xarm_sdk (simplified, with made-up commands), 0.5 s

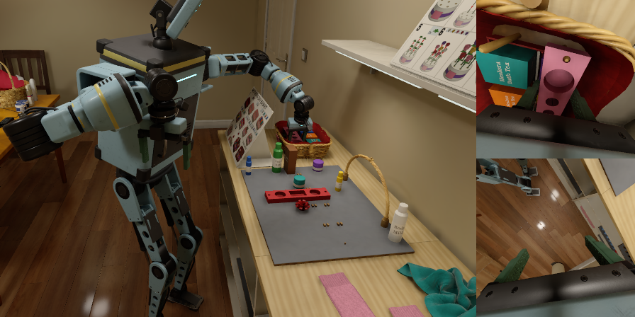R 297 -364 1140, 0 0 -100, 99 17 0, 110. L 408 543 885, -14 22 -97, -85 -53 0, 57. Base. Camera 831 -1059 1576, -37 82 -44, 90 43 3
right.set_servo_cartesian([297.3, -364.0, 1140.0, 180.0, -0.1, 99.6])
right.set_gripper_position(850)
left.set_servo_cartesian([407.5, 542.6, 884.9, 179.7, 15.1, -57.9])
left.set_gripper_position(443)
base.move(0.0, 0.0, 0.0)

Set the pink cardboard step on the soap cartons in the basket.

left.set_servo_cartesian([407.5, 542.5, 881.9, 179.9, 15.1, -57.4])
left.set_gripper_position(559)
base.move(0.1, -0.1, 0.0)
